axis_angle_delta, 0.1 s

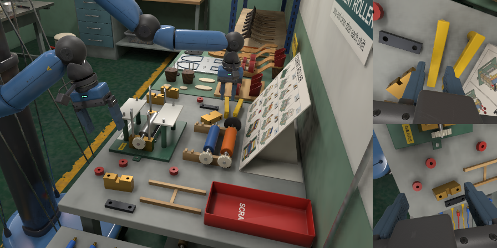R 362 -140 993, 29 -1 -96, 96 -1 29, 92. L 664 311 910, 0 0 -100, 99 11 0, 32. Base. Camera 745 -787 1467, -18 82 -54, 97 24 3

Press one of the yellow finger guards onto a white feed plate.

right position: 0.0 0.0 0.0
left position: 0.2 -0.1 -1.8; rotation: -0.01 0.04 1.00 0.5
base: 0.0 0.0 0.0
